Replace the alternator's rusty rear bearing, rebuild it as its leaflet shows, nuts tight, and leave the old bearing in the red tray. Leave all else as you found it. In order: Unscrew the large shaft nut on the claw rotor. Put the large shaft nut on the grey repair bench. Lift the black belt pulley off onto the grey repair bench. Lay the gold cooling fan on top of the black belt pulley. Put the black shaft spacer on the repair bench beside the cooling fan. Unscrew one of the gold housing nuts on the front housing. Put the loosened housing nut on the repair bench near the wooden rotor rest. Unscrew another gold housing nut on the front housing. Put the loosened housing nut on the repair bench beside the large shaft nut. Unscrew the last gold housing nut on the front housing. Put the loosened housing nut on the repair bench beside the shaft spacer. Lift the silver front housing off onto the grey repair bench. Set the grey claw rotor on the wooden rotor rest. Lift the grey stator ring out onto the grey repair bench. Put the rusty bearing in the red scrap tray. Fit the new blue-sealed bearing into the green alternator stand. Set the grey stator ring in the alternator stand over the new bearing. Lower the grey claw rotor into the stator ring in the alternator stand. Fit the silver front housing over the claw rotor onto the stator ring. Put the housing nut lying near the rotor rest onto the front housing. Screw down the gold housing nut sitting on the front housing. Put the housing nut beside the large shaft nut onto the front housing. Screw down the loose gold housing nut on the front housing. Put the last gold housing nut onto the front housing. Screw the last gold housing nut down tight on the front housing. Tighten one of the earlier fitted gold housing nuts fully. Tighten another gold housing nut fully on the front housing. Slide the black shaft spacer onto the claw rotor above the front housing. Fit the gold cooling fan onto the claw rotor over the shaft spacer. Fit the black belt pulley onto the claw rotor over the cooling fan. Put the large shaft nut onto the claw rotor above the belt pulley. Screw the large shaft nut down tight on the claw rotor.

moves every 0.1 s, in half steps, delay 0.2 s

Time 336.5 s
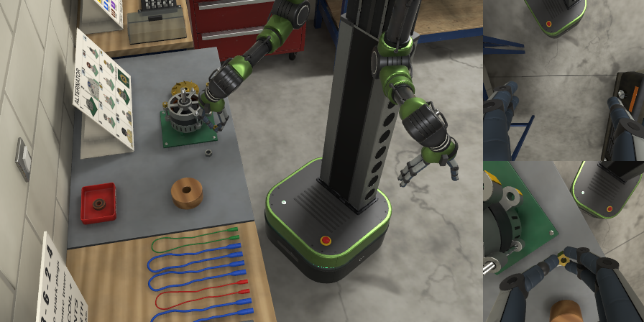C550 R467834576505600499596495474006t500485645i512509646m488508646e537762636 L623798480500600500600500505126t500575645i512426647m488426647e605761563

R461452525500452500500
R461456525498454501500
R460460526500454503500i500492497
R460464526500454503500
R463474524501456502500
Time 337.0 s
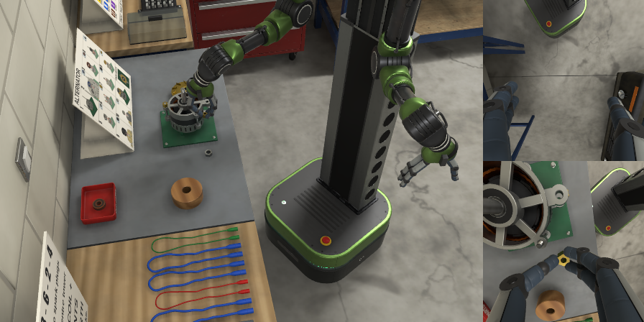C550 R458824581505600500600495508006t500485645i512509646m488508646e539762638 L623798480500600500600500505126t500575645i512426647m488426647e605761563

R468484520500462500500
R474496516500470500500
R484508512498480501500
R491514509498488501500
hold
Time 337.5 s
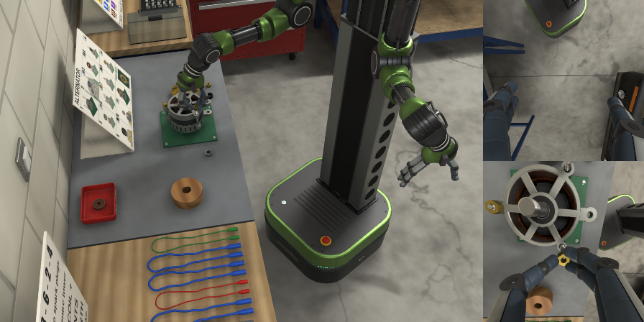C550 R452821585505600502594495534006t500485645i512509646m488508646e538762637 L623798480500600500600500505126t500575645i512426647m488426647e605761563

hold
hold
hold
R505502504
R508504504
R508506504
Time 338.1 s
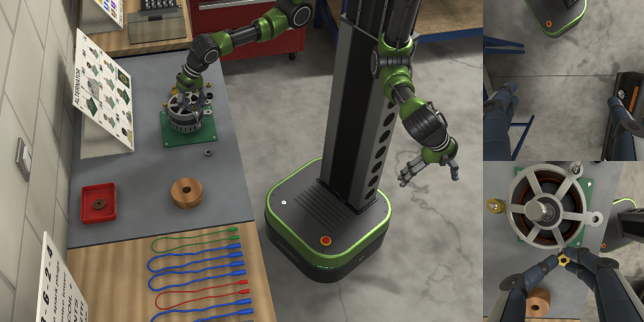C550 R451823586504600501593496536006t500485645i512509646m488508646e538762637 L623798480500600500600500505126t500575645i512426647m488426647e605761563

R505506504
R503508500i500492496m500494498
R501508502
hold
R501502502
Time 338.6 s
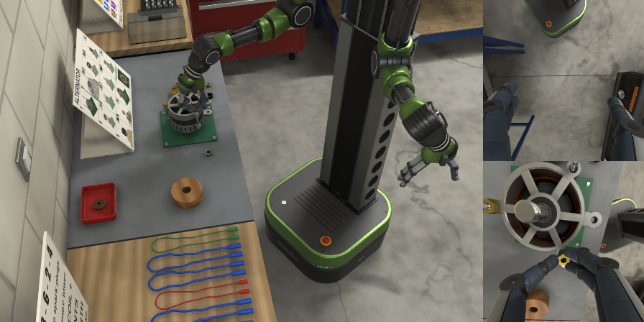C550 R452825586504600501593495536006t500485645i512509646m488509647e539762637 L623798480500600500600500505126t500575645i512426647m488426647e605761563

hold
hold
R501504502
R501506502
R501508502
R501508502502506499500
